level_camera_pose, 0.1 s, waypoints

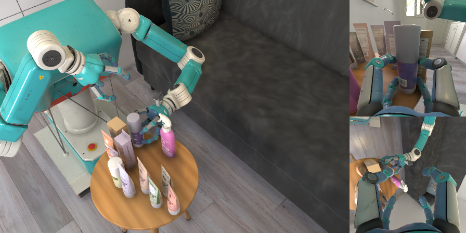R -199 592 665, 50 78 37, 86 -44 -24, 81, tips 0 -48 123, 47 0 123, 0 47 123, -47 0 123. L -162 826 667, -65 3 -76, -55 -70 45, 55, tips 0 33 123, 35 0 123, 0 -35 123, -34 0 123. Camera 1447, -4 75 66, 100 5 0
R450648416550578537586456476081t500500500i500500500m500500500r500500500 L459706417435503424445430545055t500500500i500500500m500500500r500500500

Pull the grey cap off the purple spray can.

R450648416550578537586456476082t500499500i501500500m500501500r499500500 L460701417435503424445430545040t500488497i481500495m500519495r518500495
